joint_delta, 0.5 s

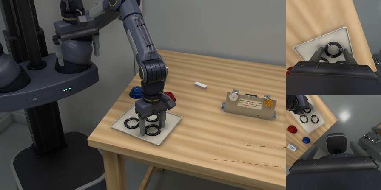R joints -31 37 15 70 -23 89 48, 444 37 268, 0 0 -100, 0 -100 0, 110. L joints 0 56 2 64 -25 63 13, 611 205 17, 0 0 -100, 0 -100 0, 69. Torso joints 458. Camera 1317 -276 705, -71 45 -54, 54 84 -2

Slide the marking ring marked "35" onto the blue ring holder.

L497488501502502510499482
